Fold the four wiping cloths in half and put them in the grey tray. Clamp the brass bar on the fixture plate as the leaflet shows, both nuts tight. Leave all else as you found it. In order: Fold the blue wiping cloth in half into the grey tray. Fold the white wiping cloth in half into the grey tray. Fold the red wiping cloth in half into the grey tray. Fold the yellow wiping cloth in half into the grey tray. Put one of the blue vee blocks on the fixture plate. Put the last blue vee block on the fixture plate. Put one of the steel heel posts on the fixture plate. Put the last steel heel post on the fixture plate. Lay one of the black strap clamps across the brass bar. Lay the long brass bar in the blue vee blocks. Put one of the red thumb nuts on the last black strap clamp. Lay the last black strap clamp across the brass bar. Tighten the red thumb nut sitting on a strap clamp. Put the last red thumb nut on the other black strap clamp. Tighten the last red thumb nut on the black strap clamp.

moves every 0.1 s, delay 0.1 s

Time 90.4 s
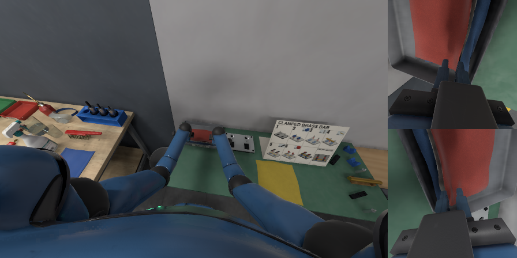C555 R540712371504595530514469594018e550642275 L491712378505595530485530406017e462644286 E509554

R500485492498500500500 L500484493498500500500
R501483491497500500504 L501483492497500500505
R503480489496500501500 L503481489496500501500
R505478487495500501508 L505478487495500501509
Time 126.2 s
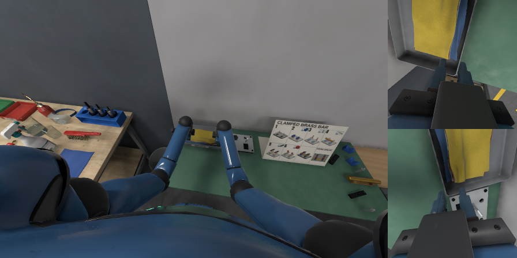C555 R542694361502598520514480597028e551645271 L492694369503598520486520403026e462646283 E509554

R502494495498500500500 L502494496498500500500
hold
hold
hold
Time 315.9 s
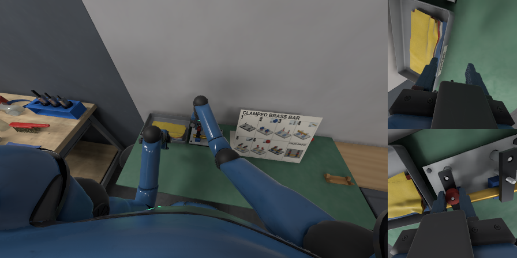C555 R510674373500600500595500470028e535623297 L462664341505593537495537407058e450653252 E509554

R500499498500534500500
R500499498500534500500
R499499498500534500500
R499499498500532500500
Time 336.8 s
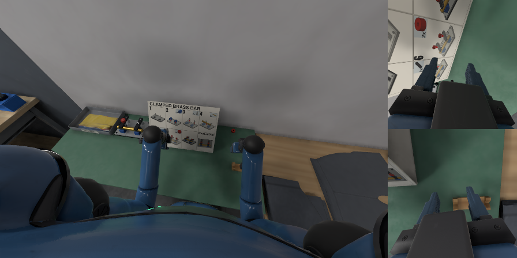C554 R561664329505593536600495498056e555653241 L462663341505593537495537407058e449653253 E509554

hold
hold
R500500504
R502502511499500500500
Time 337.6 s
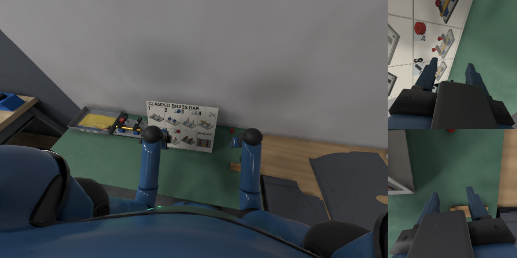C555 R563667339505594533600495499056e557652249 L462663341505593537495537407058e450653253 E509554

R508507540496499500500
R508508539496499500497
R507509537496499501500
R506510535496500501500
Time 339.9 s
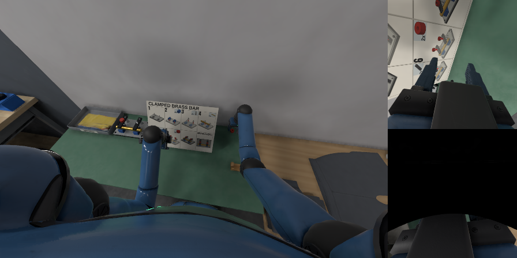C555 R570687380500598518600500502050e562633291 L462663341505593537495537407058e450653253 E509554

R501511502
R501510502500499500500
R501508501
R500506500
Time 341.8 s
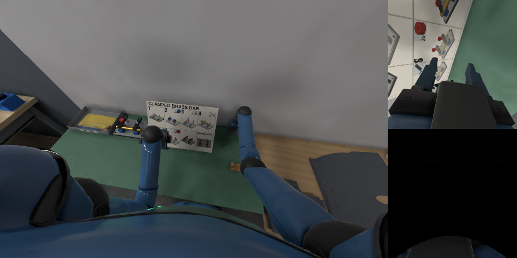C555 R570689381500598518600500503028e562632291 L462663341505593537495537407058e450653253 E509554

R498478487501500499500
R496477481502499498500
R494477475502499498500
R492477469503499498500
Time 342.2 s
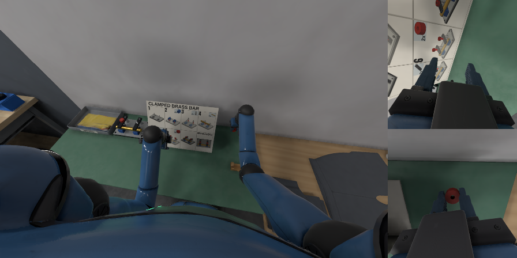C555 R569680374501598520600498504028e561636286 L462664341505593537495537407058e450653253 E509554

R490478465504499498500
R487481463504499498500
R485485462503499498500
R482489462503499498500
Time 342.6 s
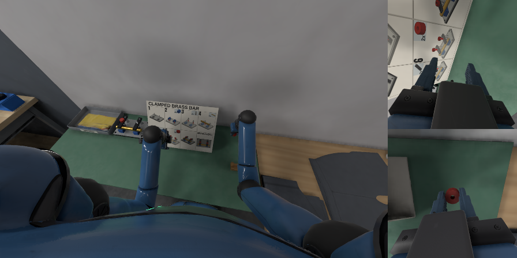C555 R565671359504596526600494505028e559644272 L462663341505593537495537407058e450653253 E509554

R479491462503498499500
R477493462504498499500
R478494463503498499500
R480495466503498499500
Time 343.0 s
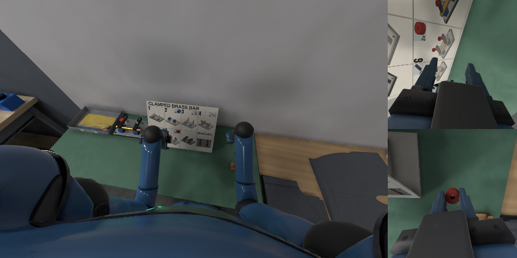C555 R556667342505595532599492507028e556650256 L462663341505593537495537407058e450653253 E509554

R483495472
R488497480502499500500
R492498488
R496499494
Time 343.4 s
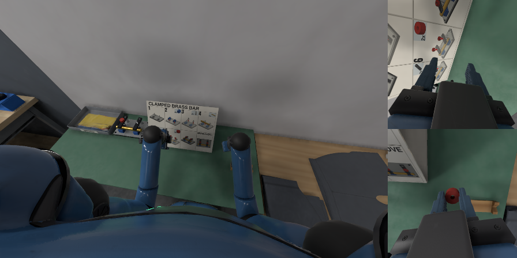C555 R549665331506593535599491508028e555652244 L462663341505593537495537407058e450653253 E509554

hold
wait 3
R500500500
hold
R500500499
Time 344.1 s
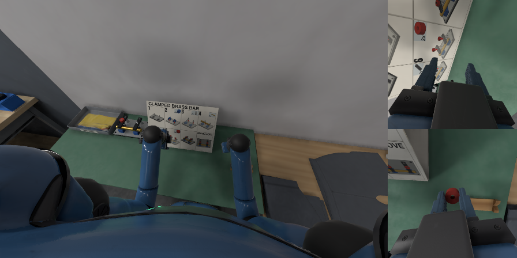C555 R549665330505594535599491509028e555652243 L462663341505593537495537407058e450653253 E509554

hold
R500500500
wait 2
B500504500
B500511500
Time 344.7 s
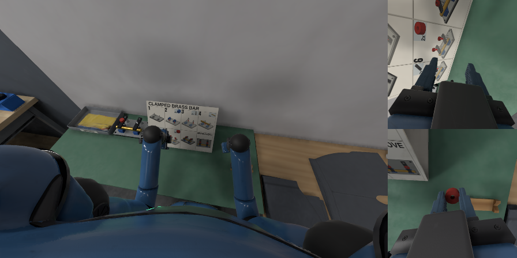C555 R549665330505594535599491509028e555652243 L462663341505593537495537407058e450653253 E509554

R498499500500500499500 B500517500
B499522499
R497499500 B499528499
B499533500
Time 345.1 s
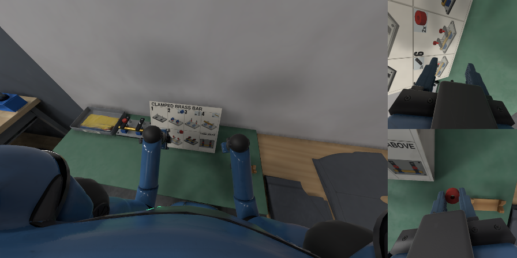C555 R548665330506593535599490509028e554652243 L462663341505593537495537407058e450653253 E509554

B500537500
B499541499
B499545499
B499549499
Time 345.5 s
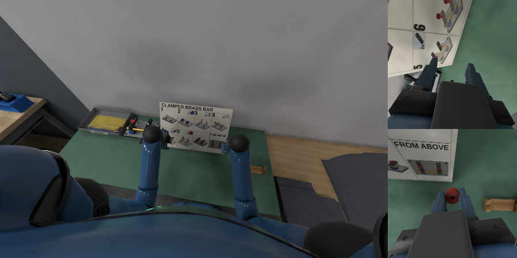C555 R548665330506593535599490509028e554652243 L462663341505593537495537407058e450653253 E509554

B499552499
B499555499
B499557499
B499559499
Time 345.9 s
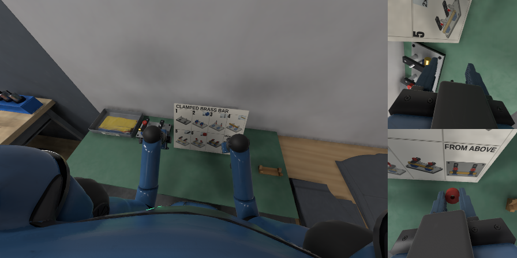C555 R548665330506593535599490509028e555652243 L462663341505593537495537407058e450653253 E509554

B499560499
B499561499
B499560499
B499560499
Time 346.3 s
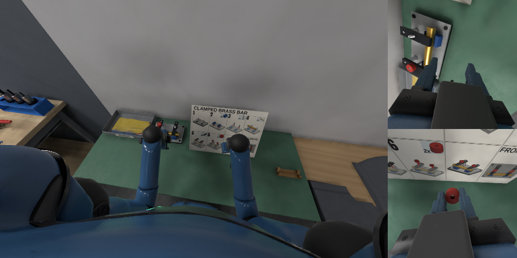C555 R549665330506593535599490509028e555652243 L462663341505593537495537407058e450653253 E509554

B499560498
B499558498
B499556499
B499554500
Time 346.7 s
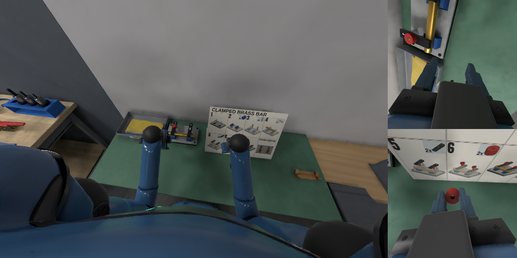C555 R549665330506593535599490509028e555652243 L462663341505593537495537407058e450653253 E509554

B499551499
B499547499
B499543499
B499539499
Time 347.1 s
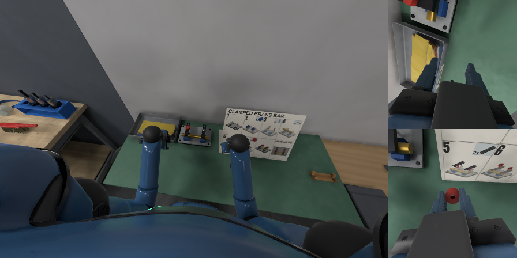C555 R549665330506593535599490509028e556652243 L463664341505593537495537407058e451653253 E509554

B500534499
B500529500
B500524500
B499520500
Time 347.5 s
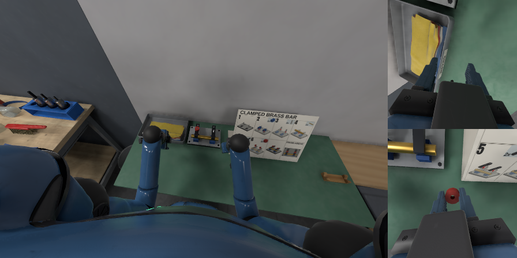C555 R549665330506593535599490509028e556652243 L463664341505593537495537407058e451653253 E509554

B499514500
B500508500
hold
hold
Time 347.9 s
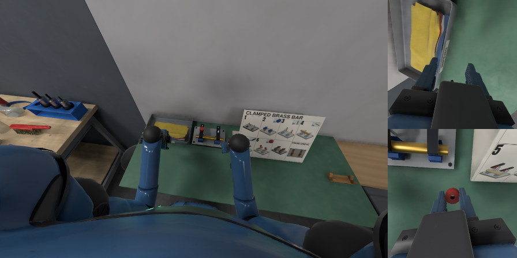C555 R549665330506593535599490509028e556652243 L463664341506593537495537407058e451653253 E509554

R500500504499498501500
R498499509499496501500
R494498517498494501500
R491498523497491501500
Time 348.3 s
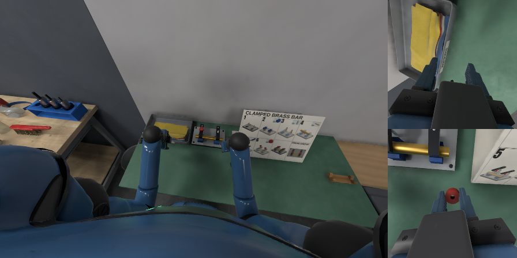C555 R548665332504594534599491512028e554652245 L462663341505593537495537407058e450653253 E509554

R491499529496488501500
R491499533495487502500
R491498534495486502500
R491498534495486502500
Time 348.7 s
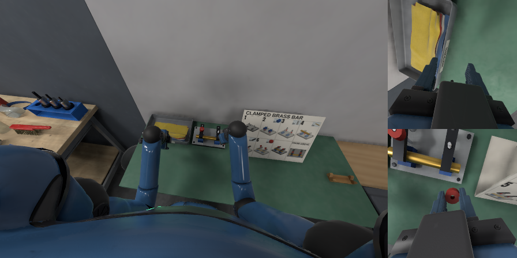C555 R544665344497596528596494528028e554649259 L462663341505593537495537407058e450653253 E509554

R492499532496488502500
R494500529496489501500
R498502526497490500500
R501503523498492499500
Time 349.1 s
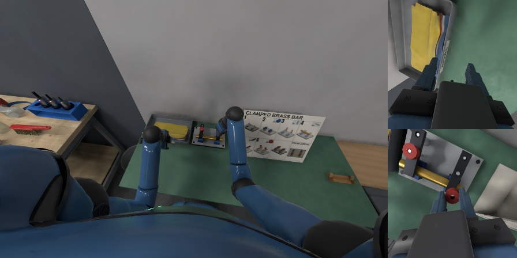C555 R541665359490598519589500546028e553643275 L462663341505593537495537407058e450653253 E509554

R502505518498494499500
R502505513499496499500
R501505507500498500500
R500505503500499500500
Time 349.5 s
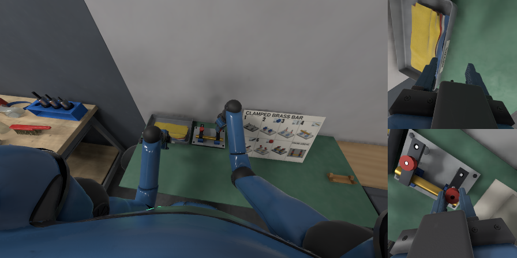C555 R541667367490598515584500555028e553638283 L462663341505593537495537407058e450653253 E509554

R500504501
R500502500
hold
hold
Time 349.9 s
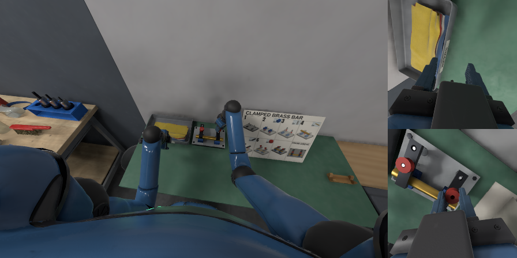C555 R542669368490598515583500556028e553638284 L462663341505593537495537407058e450653253 E509554

hold
hold
hold
R499499500
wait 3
R500500499
R500501499
